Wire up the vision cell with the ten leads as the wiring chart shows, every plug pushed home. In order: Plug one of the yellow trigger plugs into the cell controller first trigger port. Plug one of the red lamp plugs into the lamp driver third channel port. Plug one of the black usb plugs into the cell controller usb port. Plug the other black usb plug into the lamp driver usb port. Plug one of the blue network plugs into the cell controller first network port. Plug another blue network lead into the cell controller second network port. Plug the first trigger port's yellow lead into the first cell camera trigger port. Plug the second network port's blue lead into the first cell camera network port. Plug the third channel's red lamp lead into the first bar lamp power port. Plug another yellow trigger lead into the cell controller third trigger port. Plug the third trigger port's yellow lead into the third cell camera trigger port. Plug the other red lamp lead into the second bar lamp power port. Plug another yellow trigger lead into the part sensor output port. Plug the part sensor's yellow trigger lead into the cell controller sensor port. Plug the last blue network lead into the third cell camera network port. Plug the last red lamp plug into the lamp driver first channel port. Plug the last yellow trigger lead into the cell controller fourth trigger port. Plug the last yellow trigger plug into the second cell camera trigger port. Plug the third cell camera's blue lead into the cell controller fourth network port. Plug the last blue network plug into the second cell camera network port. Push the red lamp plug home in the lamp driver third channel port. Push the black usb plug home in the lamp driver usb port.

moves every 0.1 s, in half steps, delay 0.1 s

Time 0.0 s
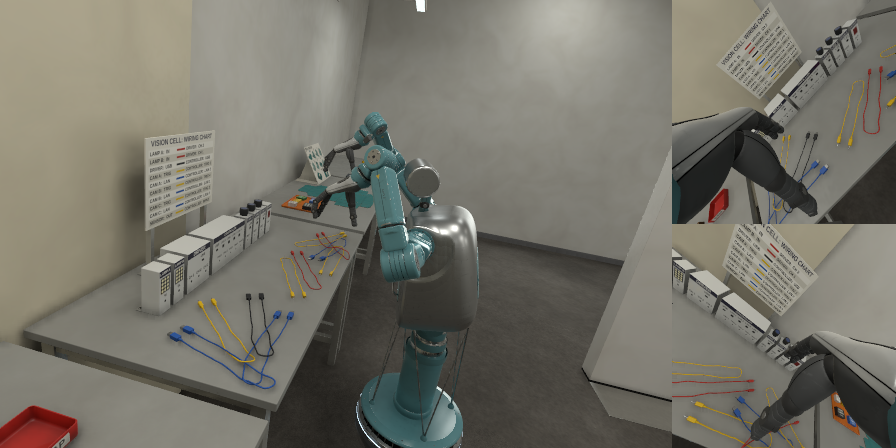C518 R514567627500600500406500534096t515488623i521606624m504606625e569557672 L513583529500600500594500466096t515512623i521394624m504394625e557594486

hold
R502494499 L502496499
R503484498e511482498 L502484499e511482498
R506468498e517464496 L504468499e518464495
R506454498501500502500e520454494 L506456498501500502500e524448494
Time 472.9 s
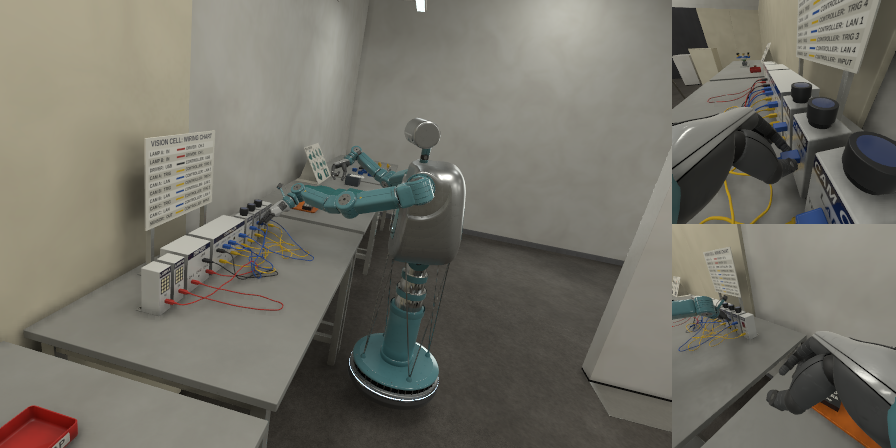C518 R520611812508574434401500487016t515525624i515569625m507543574e595605814 L437645674436577505512503599002t515464623i516439625m507455563e529606655

Lt509471486e494482506
Lt506470485
hold
hold
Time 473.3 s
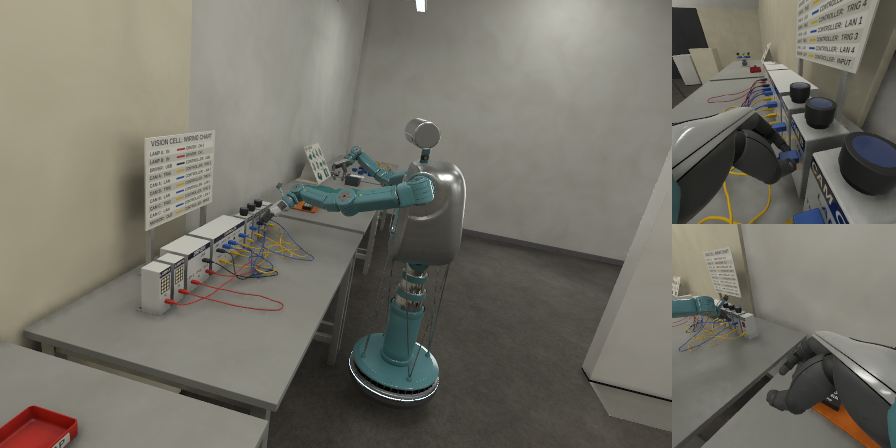C518 R521611812508574434401500487016t515525624i515569625m507543574e595605814 L437645675436577505511503599002t513463623i516438625m507455563e529604656

L497500502
L503500501t505478490i504525489
L503500501t501492497i501509497
Lt499500500i499500500
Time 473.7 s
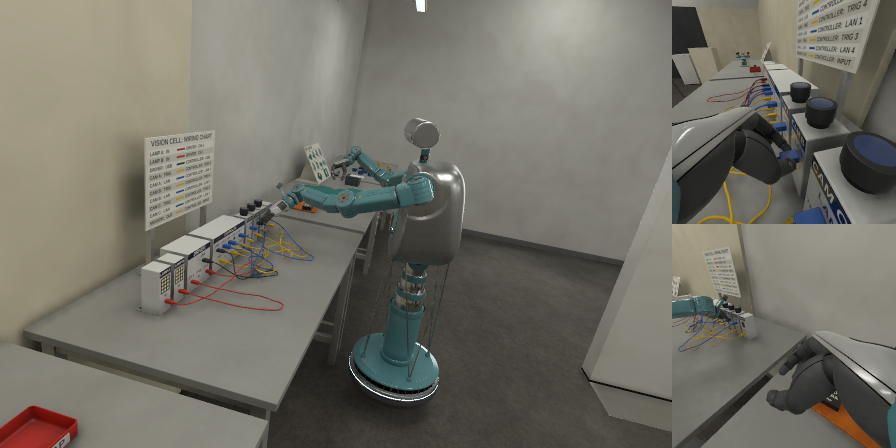C518 R520612812508574434401500488016t515525624i515569625m507543574e595605814 L437645675436576505512503599002t514463623i519438625m507455563e529605654

Lt498501500i497499500
Lt499502500i499499500
Lt500502500i500499500
Lt500507500i499496499m500500502
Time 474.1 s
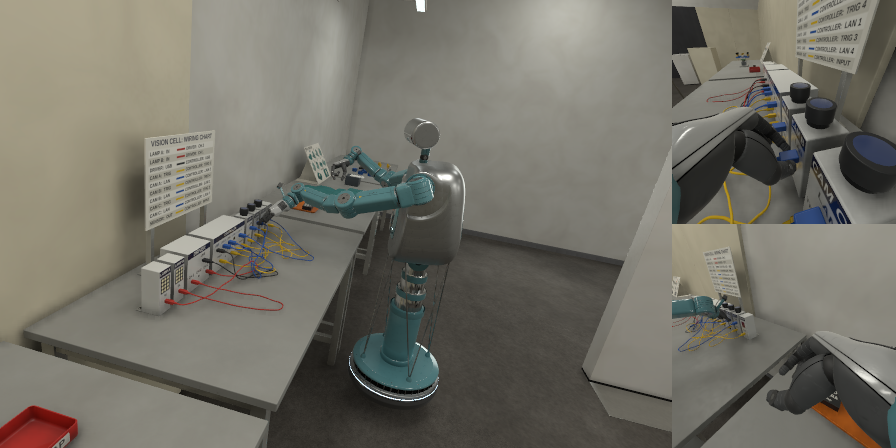C518 R520612812508574434401500488016t515525624i515569625m507543574e595605814 L437645675435576505512503599005t512465623i516435626m507455563e529606654

Lt501508501i499495500m500501506
Lt502507501i499495500m500502507
Lt503505501i500499500m499501507
L502500499i500502500m499500506
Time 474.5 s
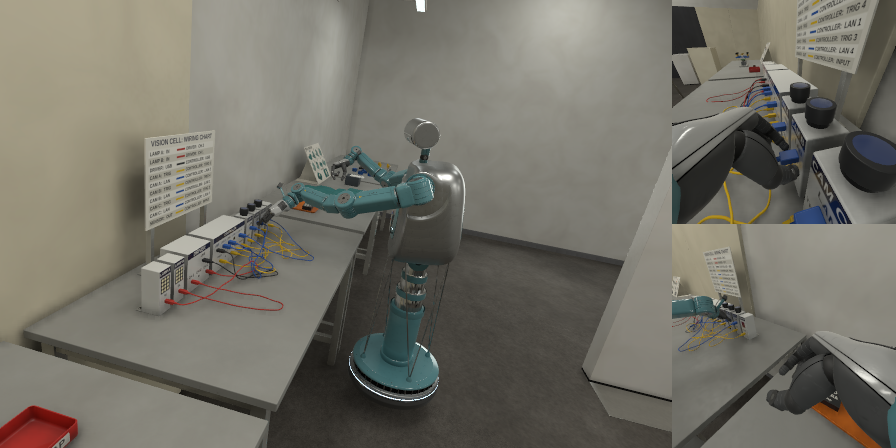C518 R520612812508574434401500488016t515525624i515569625m507543574e595605814 L437645675436576505512503599015t513473624i515430625m507457569e529606654

L506492498i500502500m500500502
L512484497m500500502
L520472494m500500502
L529464493
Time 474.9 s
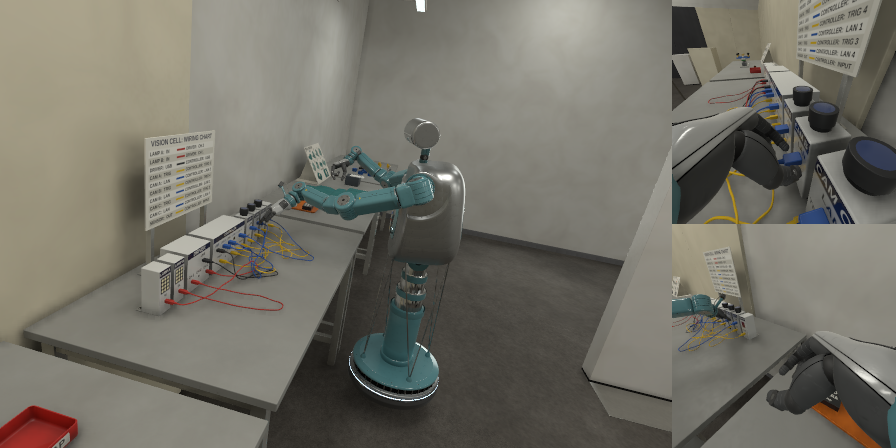C518 R520612812508574434401500487016t515525624i515569625m507543574e595605814 L439642674436576505512503599016t515474624i515431625m506457572e528607651

L539456491
L548456490m500499501
L546464489
L537478490
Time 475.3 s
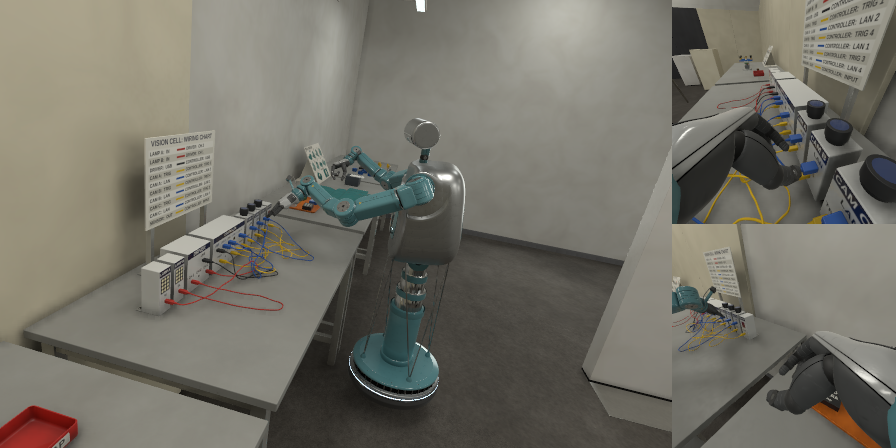C518 R520612812508574434401500487016t515525624i515569625m507543574e595605814 L448633672435576506512503599016t515475624i515431625m506457574e528611642

L520490494
hold
L500500500
hold
hold
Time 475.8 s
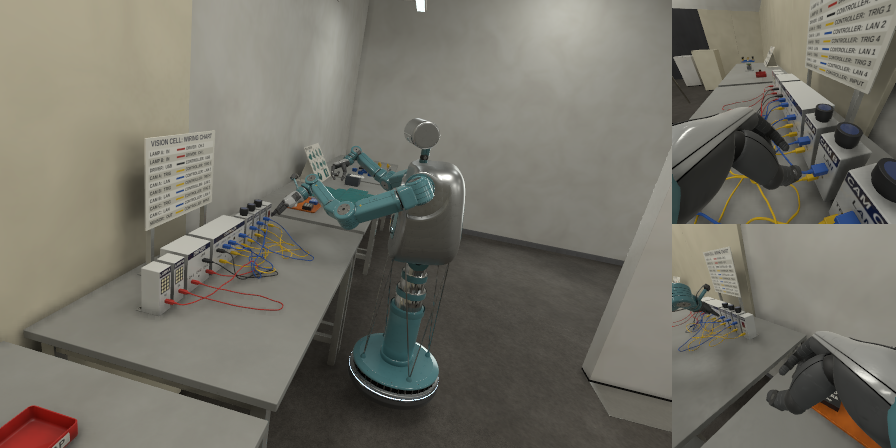C518 R520612812508574434401500487016t515525624i515569625m507543574e595605814 L452631671435576505512503599016t515475624i515431625m506456574e529613639

B500504500
B500514500
B500528500
B500540500
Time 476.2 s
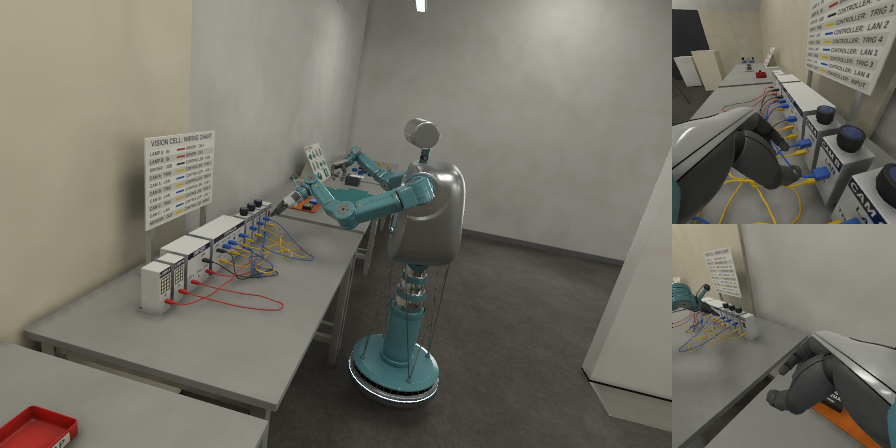C518 R520612809508574433401500488016t515525624i515569625m507543574e594605811 L451631668435576505512504599016t515475624i515431625m506456574e528613637

B500550500
B500556500
B500558500
B500556500
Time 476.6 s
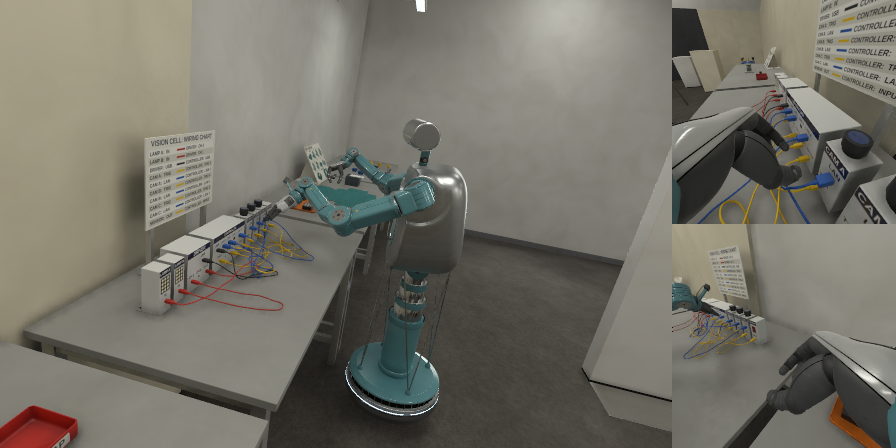C518 R514612786508574434401500487016t515525624i515569625m507543574e589605790 L446631645436576505512503599016t515475624i515431625m506456574e524613616

B500550500
B500541500
B500529500
B500515500
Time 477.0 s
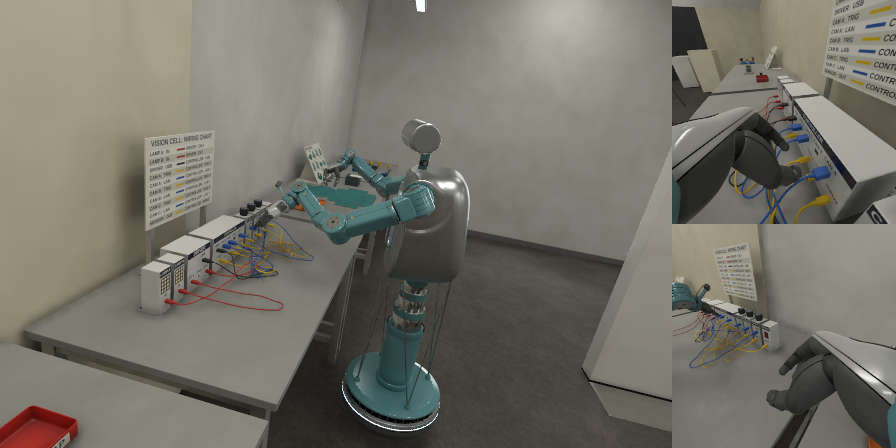C518 R510611765508574434401500487016t515525624i515569625m507543574e584605768 L441631624436576506512503599016t515475624i515431625m506456574e519613594

hold
hold
hold
hold
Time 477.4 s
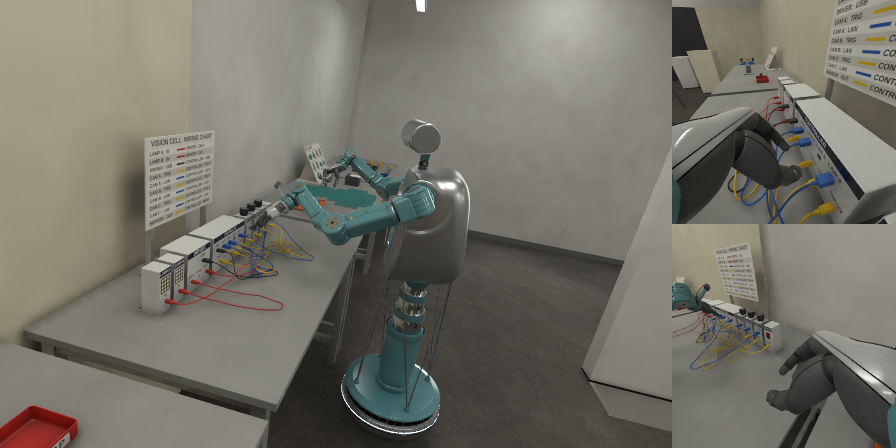C518 R509612764508574434401500488016t515525624i515569625m507543574e584605765 L441631623436576505512503599016t515475624i515431625m506456574e518613590

hold
hold
hold
L497500481t500499500i500502500
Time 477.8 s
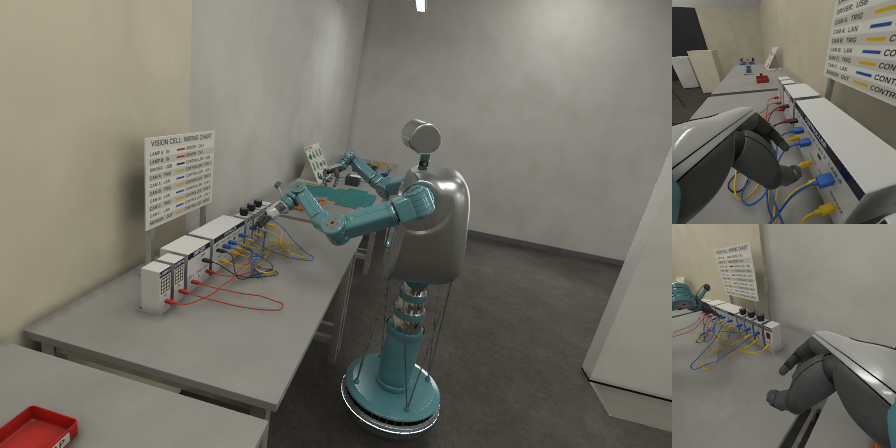C518 R509612763508574434401500487016t515525624i515569625m507543574e584605765 L441631623436576505512503599016t515475624i515431625m506456574e518613590

L493498457503502501500t501493499i501508498m500500499
L489498433506504501500t500499500i500502500m500500499
L488496419507504503500t500496499i500505499
L485498407507504503500t501488497i502512497m500500498e512508416
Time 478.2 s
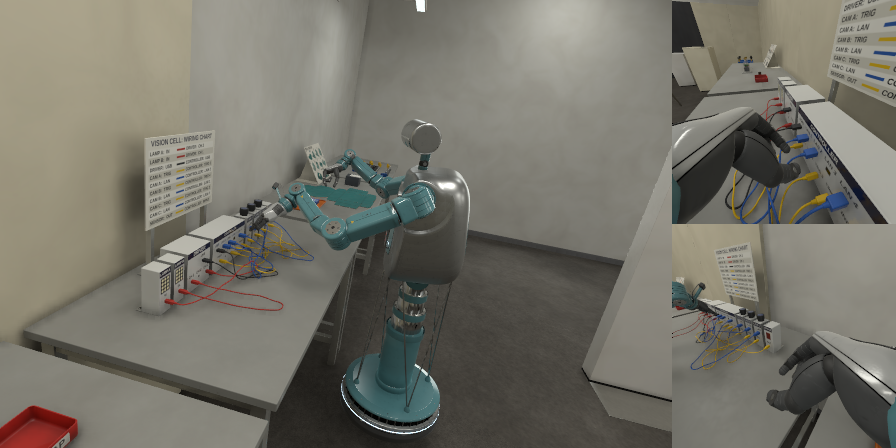C518 R509612763508574434401500487016t515525624i515569625m507543574e584605765 L439631612435576508514501599011t516471624i516435625m506456574e519615583

L482496397508504502500t500499500i500501500m500500501e514502409
L482496392509504503500t501492498i501507498m500500499e520500410
L484496391509504503500t499507502i498492502m500500502e523498415
L483496394508504502500m500500501e527494420
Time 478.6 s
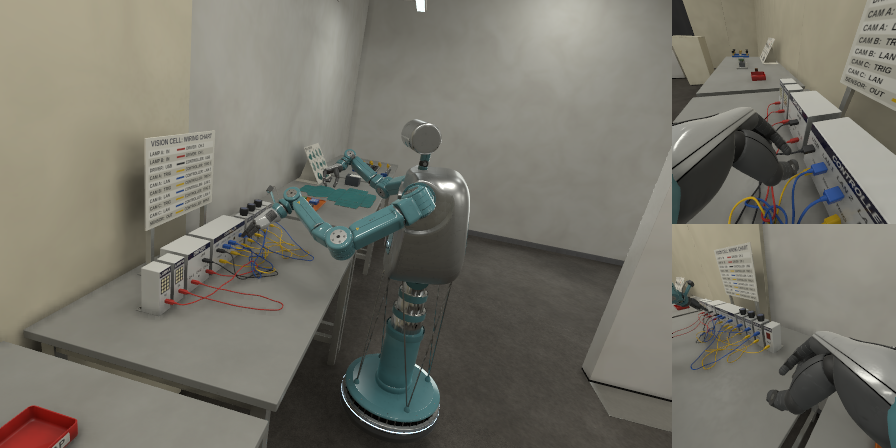C518 R509612763508574434401500487016t515525624i515569625m507543574e584605765 L435630591434574515517495598001t516465622i516442624m506456573e522616564

L483498394508504502500e528490426
L482504392508504502500e532490431
L483512398508504502500e531492439
L489530421507504503500e530498454
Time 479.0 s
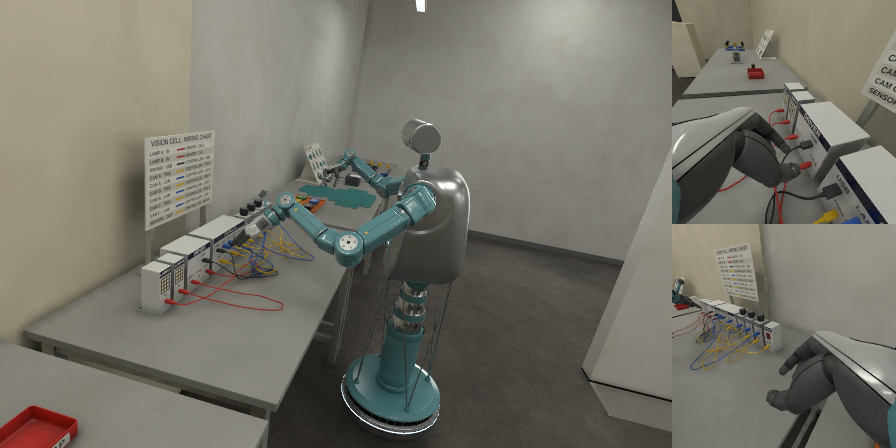C518 R509612763508574434401500488016t515525624i515569625m507543574e584605764 L432630568434572522520489597011t515471624i515436625m506456574e528614548

L493544449504502502500
L495544474503500501500
L499536491
L500520500
